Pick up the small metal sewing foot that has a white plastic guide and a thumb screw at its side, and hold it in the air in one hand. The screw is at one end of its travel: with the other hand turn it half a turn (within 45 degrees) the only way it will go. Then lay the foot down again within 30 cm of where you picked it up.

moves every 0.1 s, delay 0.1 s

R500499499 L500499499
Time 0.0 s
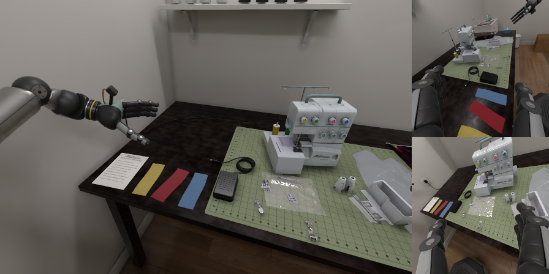C534 R621572318469550581594530517126t500425645i523574647m500574647r477574647e633516184 L456572385593535513505523403126t500576645i523426647m500426647r477426647e377561300

Li500498499r500498499
Li500490495r500490495
Li500486493r500486493
Li500480489r500480489
Li500484491r500484491
Li500487491r500487491
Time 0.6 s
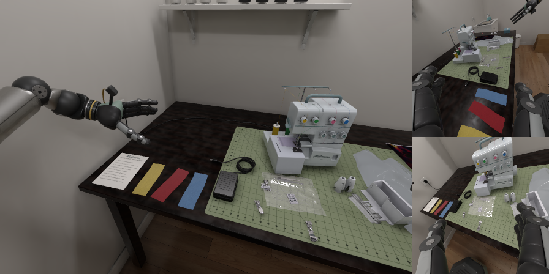C534 R621572318469550581594530517126t500425645i523574647m500574647r477574647e633516184 L456572385593535513505523403126t500576645i523413640m500426647r477413640e378561300

Li500491492r500491492
hold
hold
Ri500503499r500503499
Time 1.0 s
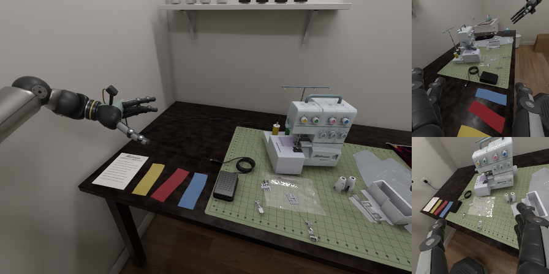C534 R621572318469550581594530517126t500425645i523574647m500574647r477574647e633516184 L456572385593535513505523403126t500576645i523400631m500426647r477400631e377561300

Ri500511495r500511495 Li500499500r500499500
Ri500517491r500517491
Ri500520489r500520489
hold
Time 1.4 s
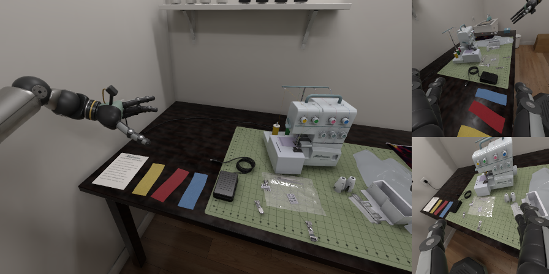C534 R621572318469550581594530517126t500425645i523582643m500574647r477582643e633516184 L456572385593535513505523403126t500576645i523397628m500426647r477397628e377561300

Ri500513491r500513491
hold
hold
Ri500504496r500504496
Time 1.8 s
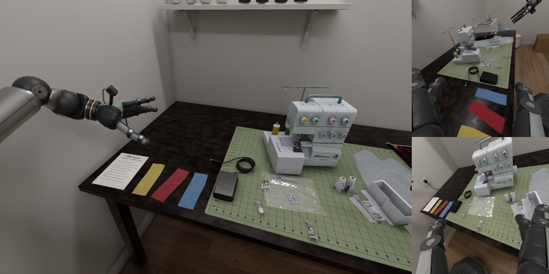C534 R621572318469550581594530517126t500424645i523599633m500574647r477599633e633516184 L456572385593535513505523403126t500576645i523398629m500426647r477398629e377561300

Re504508499
Ri500504497r500504497e508519496
Re510526495
Re510528496
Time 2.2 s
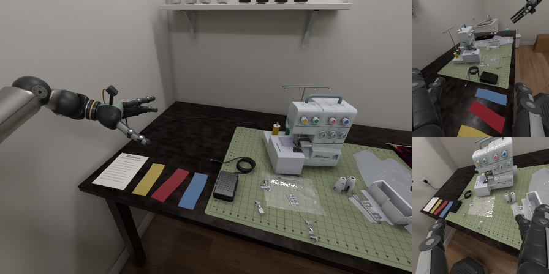C534 R621572317469550581594530517126t500424645i523599632m500574647r477599632e634519183 L456572385593535513505523403126t500576645i523398629m500426647r477398629e378561300

Ri500501499r500501499e510527498
Re509525499
Re508524500
Re507523501
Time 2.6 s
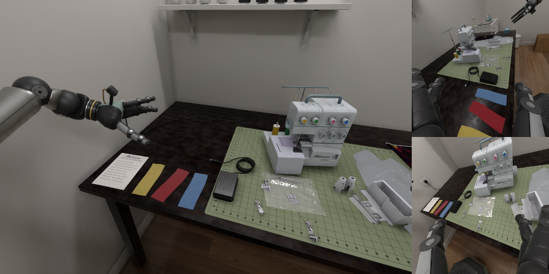C534 R621572317469550581594530517126t500424645i523603629m500574647r477603629e638531182 L456572385593535513505523403126t500576645i523398629m500426647r477398629e377561300

Re506521502
Re505518504
Re505518503
Re505518503
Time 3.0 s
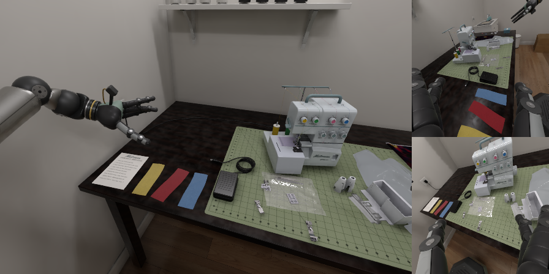C534 R621572317469550581594531517126t500424645i523602629m500574647r477602629e640539182 L456572385593535513505523403126t500576645i523398629m500426647r477398629e377561300

Re504515504
Re503512505
Re503513505
R499499499
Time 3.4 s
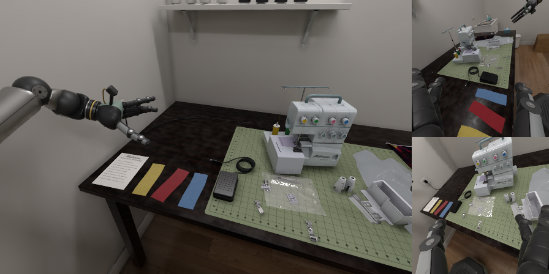C534 R621572317469550581594531517126t500424645i523602629m500574647r477602629e642546183 L456572385593535513505523403126t500576645i523398629m500426647r477398629e377561300

Re502508504
Re503511504
hold
Re502507504
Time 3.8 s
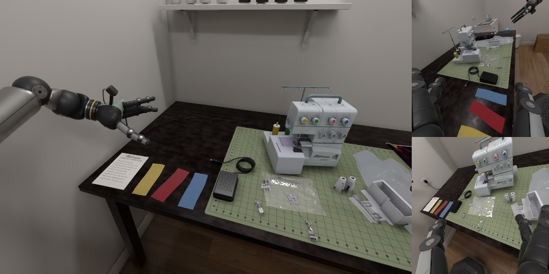C534 R621572317469550581594531517126t500424645i523602629m500574647r477602629e642550184 L456572385593535513505523403126t500576645i523398629m500426647r477398629e378561300

Re502510505
hold
R500499499e502507505
Re501508506
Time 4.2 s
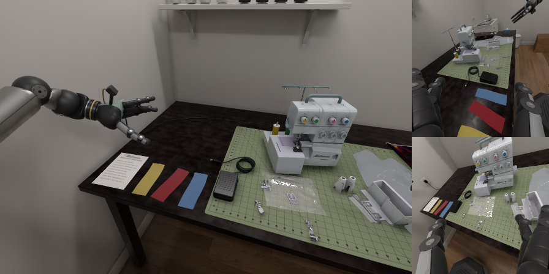C534 R621572317469550581594531517126t500424645i523602629m500574647r477602629e643553185 L456572385593535513505523403126t500576645i523398629m500426647r477398629e377561300

hold
Re502505504
R499500499500500499500t500502500m500498500 L500500498501500500500t500498500m500502500
R498500501500500499500t500505500m500495500 L501500498504501500500t500495500m500506500
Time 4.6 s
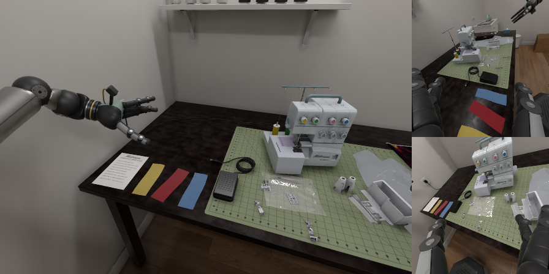C534 R621572317469550581594531517126t500424645i523602629m500574647r477602629e643556186 L456572385593535513505523403126t500576645i523398629m500426647r477398629e378561300

R496502503499500499500t500509500m500492500 L502500499507502500500t500491500m500509500
R494503507498500499500t500510500m500490500 L504501499512504500500t500490500m500510500
R492505510497501498500t500510500m500489500 L506502498517505501500t500490500m500510500
R489507513495501497500t500509500m500489500 L508503498523506501500t500491500m500511500
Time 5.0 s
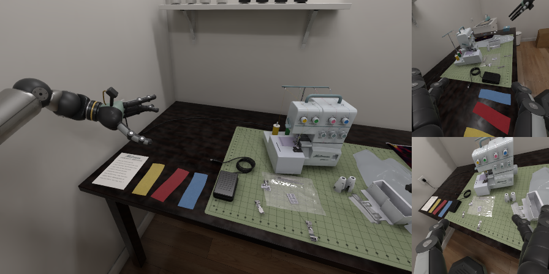C534 R619573319470552580594529516115t500432645i523602629m500565647r477602629e644555189 L457573385593534513501533406115t500568645i523398629m500435647r477398629e377562299

R487509515494501497500t500507499m500489499 L510503498528508501500t500493500m500511500
R484511518494502497500t500506499m500489499 L512505498533509501500t500494500m500511500
R482512521494502496500t500506500m500489500 L514506499537509501500t500494499m500511500
R480514524493502496500t500507500m500489497e505485543 L515506498539510502500t500493499m500511500
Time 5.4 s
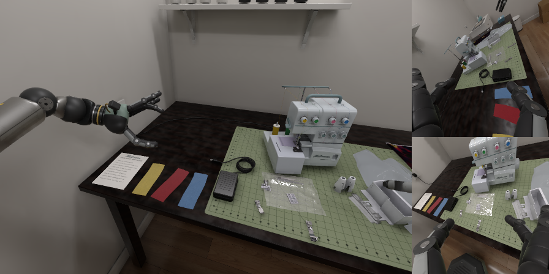C534 R614578326474559576596527512093t500441645i523602629m500552646r477602629e647552200 L462574385594530516490568428094t500559646i523398629m500448647r477398629e375562297

R479515527493502496500t500508500m500489492e503483547 L516506498540509503500t500492499m500511500
R479516528493502496500t500509500m500488488 L517507498541508503500t500492500m500512500
R477517527493502496500t500509498m500489487 L517507497541508503500t500491500m500512500
R477517527493502496500t500509495m500490491 L518507497541508504500t500491500m500512500
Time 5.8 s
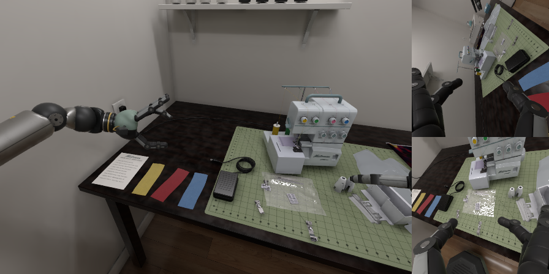C534 R605585338479568570597522507071t500449645i523602629m500537640r477602629e648545219 L469577385595525519479596481073t500551645i523398629m500460647r477398629e374564295

R477517528493502496500t500509492m500490495 L518507498541507504500t500491500m500512500
R478518528493501496500t500509490m500490499 L518507498541506504500t500491500m500512500
R478518527494501496500t500509487m500490499 L518507498541506504500t500491500m500512500
R478518527494502496500t500510490m500495500 L518507498542505505500t500490500m500506500e503503503
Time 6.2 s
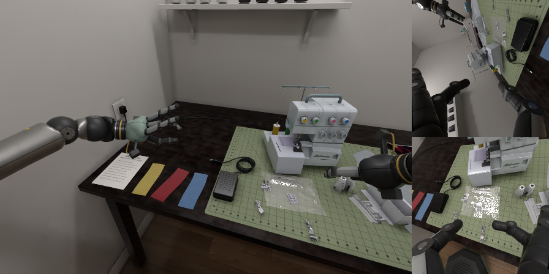C534 R595593350485577562599516503048t500460639i523602629m500525631r477602629e644541242 L477581384596519522473586543050t500542645i523398629m500474647r477398629e375566295

R479518527493502496500t500509494m500495500 L518508497542504505500t500488500m500506500
R479519527493502496500t500508498 L517506497541504506500t500488500
R479519527493502496500t500507500e469495546 L518508497541503506500t500488500
R479519527494502496500t500506501e466496544 L518506498542502506500t500488500
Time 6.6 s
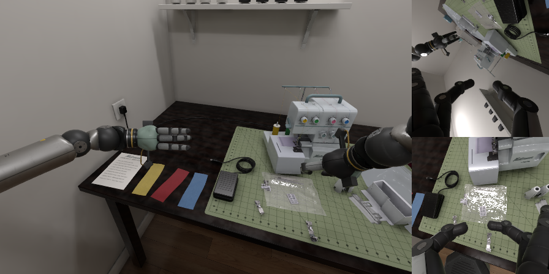C534 R586602362492584554599511499030t500471628i523602629m500519631r477602629e633538263 L485585384596513525472542586031t500531645i523398629m500482647r477398629e376568297

R479519526494501496500t500506501 L518507498541502507500t500492497i500501501m500513495r500501501
R479522525493501496500 L518506498542502507500t500499500i500500499m500500499r500500499
R480522526493502496500t500505500 L518507498542501507500t500498500m500498500
R481522526494502496500t500501499m500498499 L518507497541500508500t500498501
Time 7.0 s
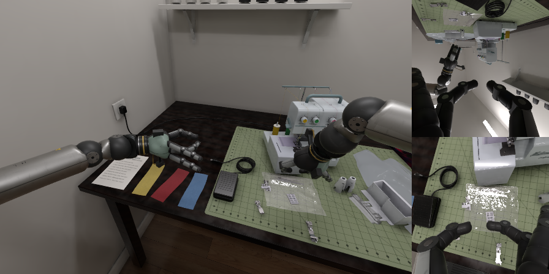C534 R576611374498589545600504496023t500477629i523602629m500518631r477602629e617538281 L493588384596507528474479594014t500521644i523398630m500489645r477398630e379571299

R482523524494501496500t500503498i500496503m500493497r500496503e451507533 L518506497541499508500i500496496r500496496
R484521522494501496500t500502500i500500499m500500499r500500499e450508528 L517506497541499508500i500496496r500496496
R486520520495502497500t500502500i500501499m500502501r500501499e449510525 L516506497541498509500i500496496r500496496
R488521517496501497500e453515520 L515505498540498509500i500496496r500496496
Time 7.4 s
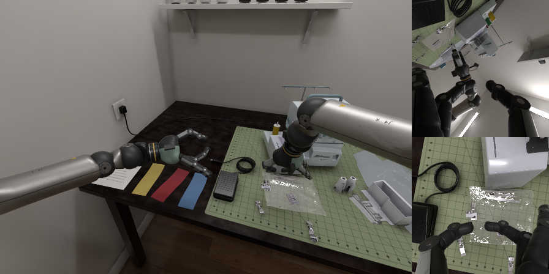C534 R568621385504594535600498494016t500480628i523600631m500514629r477600631e597541294 L500591383595501531480425564018t500519645i523401632m500483646r477401632e382575302

R491519514497501498500m500502501 L512504498538497508500i500496496r500496496
R493517510498501498500 L511503498534497508500i500496496r500496496
R495515508499500499500 L510504498530497507500
R497513505499500499500 L508501498525498506500
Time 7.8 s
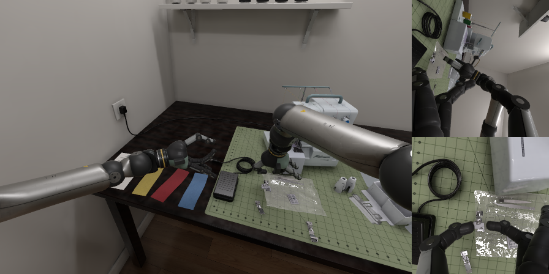C534 R564631392508595529600494492019t500481629i523603629m500517631r477603629e579547301 L506594383594496534492401512018t500519645i523401632m500483646r477401632e385578304

R499510503 L506502498519498505500
R500508500 L504500499513498503500i500496496r500496496
R500505499 L503500498508499502500
L503500498
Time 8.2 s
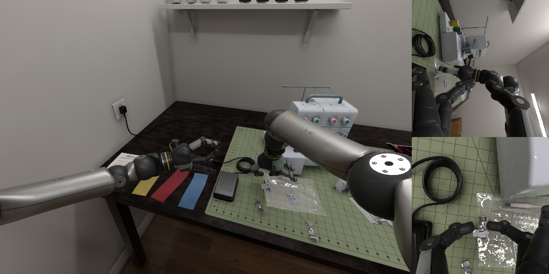C534 R563636394509596528599493492019t500481629i523603629m500517631r477603629e571552302 L508595383593493535499402482018t500519645i523401633m500483646r477401633e387580305

L502499498501500500500r500496496
L500499499i500496496
hold
Lr500496496
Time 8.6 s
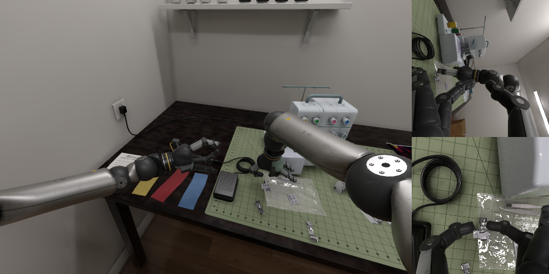C534 R563636394509595528599493492019t500481629i523603629m500517631r477603629e571552302 L509595383593493535500402479018t500519645i523402633m500483646r477402633e387580306

hold
Li500496496
hold
R501499497 L501498498r500496496
R502498495 L502498497i500494494
Lr500494494
hold
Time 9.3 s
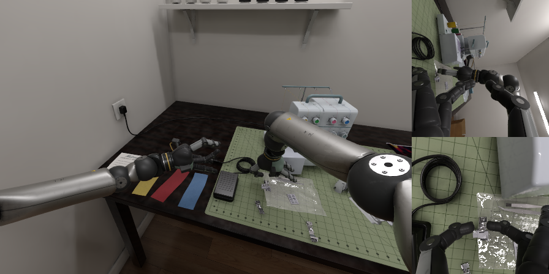C534 R563636394509595528599493492019t500481629i523603629m500517631r477603629e572552302 L509595383593493535500402479018t500519645i523402633m500483646r477402633e387580305

Li500496496
L500499499r500496496
R501500498
R504502498 Lr500496496
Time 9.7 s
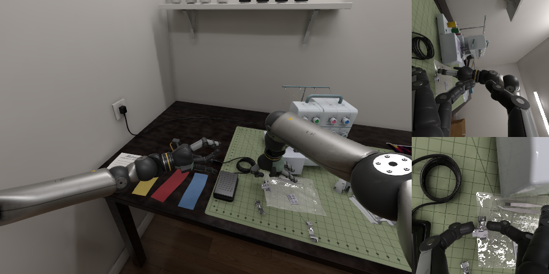C534 R563636394509595528599493492019t500481629i523603629m500517631r477603629e572552302 L509595383593493535500402479018t500519645i523401632m500483646r477401632e387580305

R505505497501501501500 Lr500496496
R505508497 Li500496496r500496496
R504510498
R502510498500501500500
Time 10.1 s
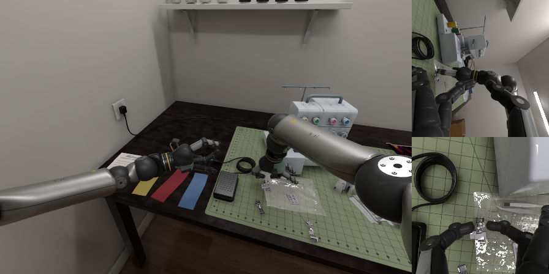C534 R565639394508595529599494491019t500481629i523603629m500517631r477603629e574553302 L509595383593493535500402479018t500519645i523402633m500483646r477401633e387580306

R500507498
R501504498 Li500496496r500496496
R501503498
hold
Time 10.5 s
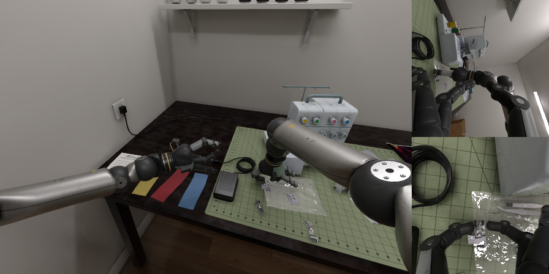C534 R565642394509595529599494490019t500481629i523603629m500517631r477603629e573555302 L509595383593493535500402479018t500519645i523402633m500483646r477402633e387580305

hold
Li500496496r500496496
Li500494494
hold
Lr500494494
R501500497 Li500496496
R501501498
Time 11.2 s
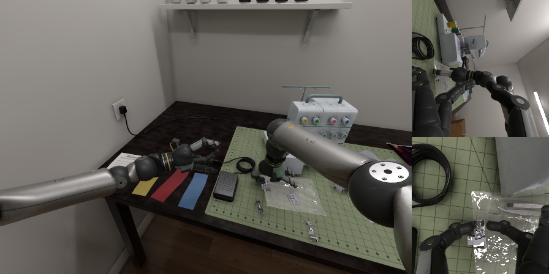C534 R565643394509595529599494490019t500481629i523603629m500517631r477603629e573556302 L509595383593493535500402479018t500519645i523401632m500483646r477402633e387580305

R501502498 Lr500496496
hold
hold
Rt500501500m500499500 Li500496496
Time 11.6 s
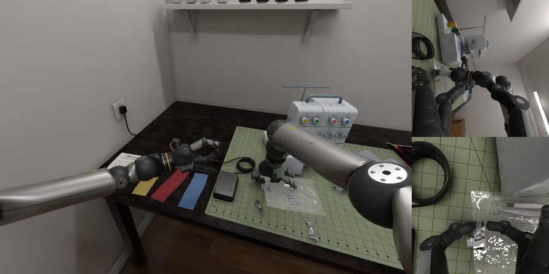C534 R565644394509595529599494491019t500481629i523603629m500517631r477603629e573556302 L509595383593493535500402479018t500519645i523402633m500483646r477401633e387580305

R500499498t500505500m500495500
Lr500496496
Rm500495500
Rt500504500m500495500 Li500496496
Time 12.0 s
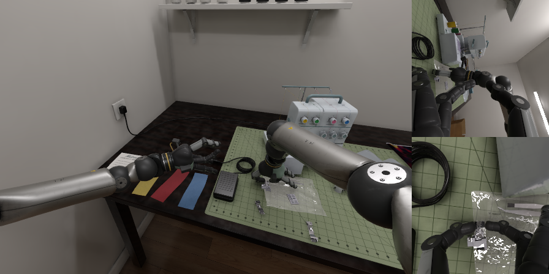C534 R565644394509595529599494490013t500484629i523603629m500514631r477603629e573556302 L509595383593493535500402479018t500519645i523402633m500483646r477402633e387580305

Rt500500499i500499501m500497498r500499501
Rt500502498i500495505m500494496r500495505 Lr500496496
R501497498i500494505r500494505
R501494498t500504498i500494505m500494497r500494505 Li500494494
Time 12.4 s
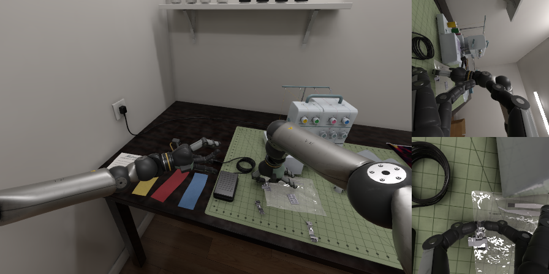C534 R565644394509595529599494490012t500484630i523602630m500513631r477602630e573556302 L509595383593493535500402479018t500519645i523402633m500483646r477402633e387580305

R501490497i500494505r500494505
R501488497i500494505r500494505 Li500496496r500496496
R501488498499500500500i500493505r500493505 Li500496496
R500487498i500496503r500496503
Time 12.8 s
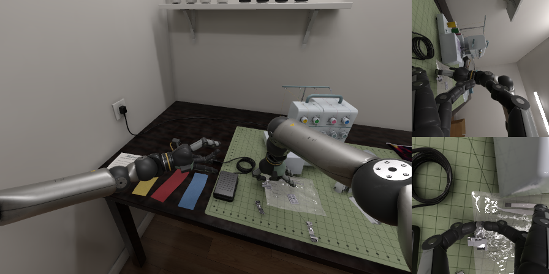C534 R565640394509595529599494491012t500484630i523595636m500513631r477595636e574554302 L509595383593493535500402479018t500519645i523401632m500483646r477402633e387580305

R500490498 Li500496496
Ri500498501r500498501 Lr500496496
Rt500504497i500499500r500499500
hold
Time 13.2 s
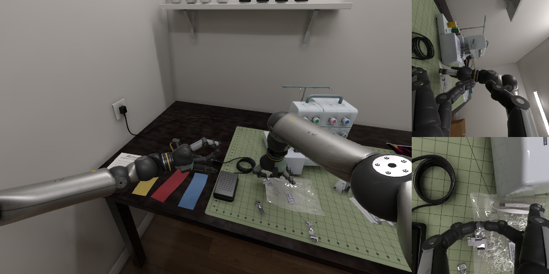C534 R565637394509596528599493491011t500484630i523591639m500513631r477591639e573552302 L509595383593493535500402479018t500519645i523402633m500483646r477402634e387580305

Ri500498501r500498501 Li500496496
Ri500495503r500495503
R499501497t500504498 Lr500496496
R498503497t500503498i500497502m500495498r500497502
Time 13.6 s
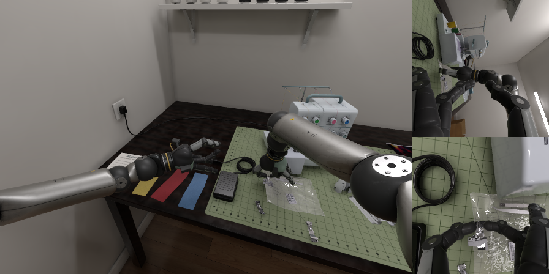C534 R565637394509596528599494491012t500484629i523588640m500513631r477588640e573552302 L509595383593493535500402479018t500519645i523402633m500483646r477403634e387580305

R498506498i500499500r500499500 Li500496496
R497509498501500500500i500501499r500501499
R497510498i500503498r500503498 Lr500496497
R498509498m500496498
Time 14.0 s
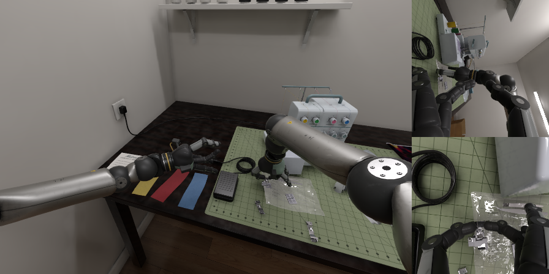C534 R564640394509595528599494491012t500484629i523585642m500513631r477585642e572554302 L509595383593493535500402479018t500519645i523402633m500483646r477403634e387580305

R499507498i500503498r500503498 Li500496496
R500505498t500502499i500502499r500502499 Lr500496496
R501505498i500502499 Lr500496497
Ri500502499
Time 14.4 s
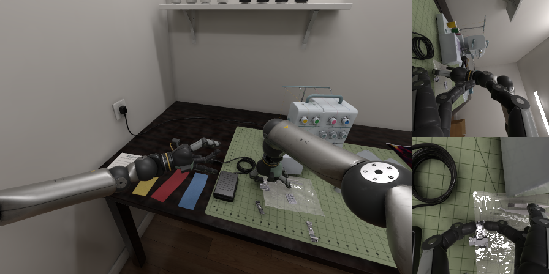C534 R563643394510595529599493491012t500484629i523588640m500514631r477590639e570556302 L509595383593493535500402479018t500519645i523403634m500483646r477400632e387580306

Ri500503498m500496498r500501500
Rt500500499i500507495m500499499r500505496 L501499499i500496496
Rt500498500i500511491m500502499r500510492
Rt500497500i500511491m500503499
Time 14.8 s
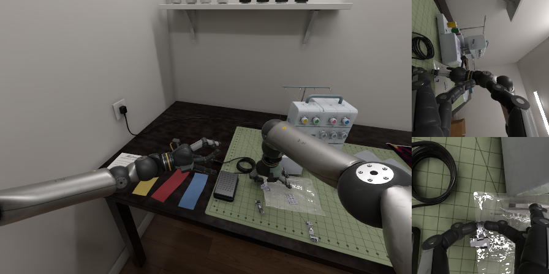C534 R563643394511595528599492491012t500484629i523592638m500514631r477592637e569557303 L509595383593493535500402479018t500519645i523403634m500483646r477398629e387580306

Rm500503499r500509492
Ri500504497m500502500r500505496
Rr500502498 Li500496497
hold
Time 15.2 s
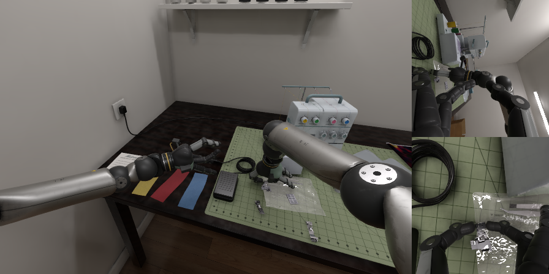C534 R563644394509595528599493491017t500482629i523602629m500517630r477603629e570557302 L509595383593493535500402479018t500519645i523403634m500483646r477397629e387580305

Rr500499501
Li500496496
Li500496497
hold
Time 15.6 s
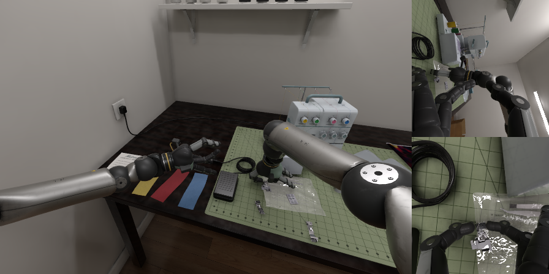C534 R563644394509595529599494490018t500481629i523603629m500517630r477603628e571557302 L509595383593493535500402479018t500519645i523400632m500483646r477397629e387580305

hold
R501498497500497500500
R501498496500493500500
R501498496501492500500
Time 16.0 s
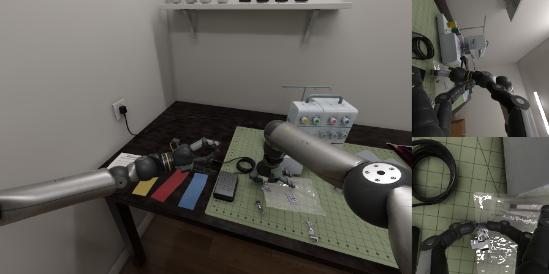C534 R563644394508595529600493494018t500481629i523603629m500517630r477603629e571556302 L509595383593493535500402479018t500519645i523397629m500483646r477397629e387580305

R501498496501491500500
R501498496500493500500
hold
hold
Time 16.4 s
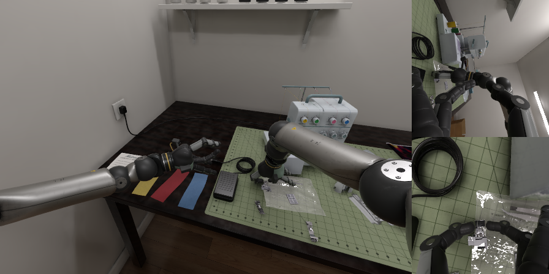C534 R563643393505595530600493505018t500481629i523603629m500517630r477603629e577554301 L509595383593493535500402479018t500519645i523397629m500483646r477397629e387580305

hold
Rt500504500m500496500
Rt500505500m500495500
hold
Rt500504500m500495500
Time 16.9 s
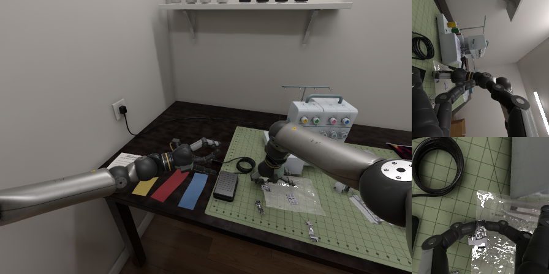C534 R563643393505595530600493505012t500484629i523603629m500514631r477603629e577554301 L509595383593493535500402479018t500519645i523397629m500483646r477397629e387580305

Rt500499500m500498499r500499501
Rt500499499i500496503r500496503
R500499498t500500499i500494505m500497498r500495504
R498497498i500494505r500495504
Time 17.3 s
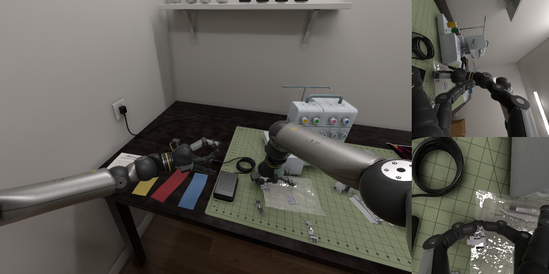C534 R563643393505595530600493505009t500485628i523601631m500512630r477601631e577554301 L509595383593493535500402479018t500519645i523397629m500483646r477397629e387580305

R496495498i500495504r500495504
R495494498t500501500i500496503r500495504
R496496498t500501500i500497502m500499500
Rt500503501i500507494m500498501r500507494
